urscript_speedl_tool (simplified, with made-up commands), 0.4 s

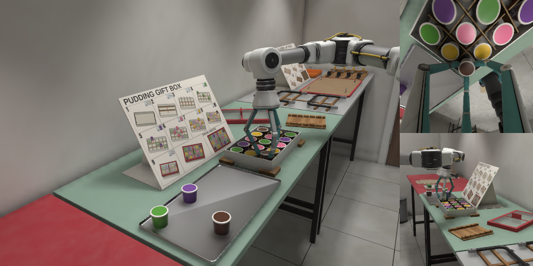R 202 421 876, 3 99 -15, 94 -8 -34, 40, tips 0 -26 199, 24 14 199, -22 13 199. Base. Camera 482, -1 37 93, 100 4 0

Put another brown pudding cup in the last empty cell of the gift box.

speedl(in_tool([0.000, 0.000, 0.013, 0.00, 0.00, 0.00]), a=5)
rq_move(194)
set_thumb([0.000, -0.020, 0.004])
set_index([0.027, 0.017, 0.006])
set_middle([-0.027, 0.017, 0.007])
set_base([0.000, 0.000, 0.000])
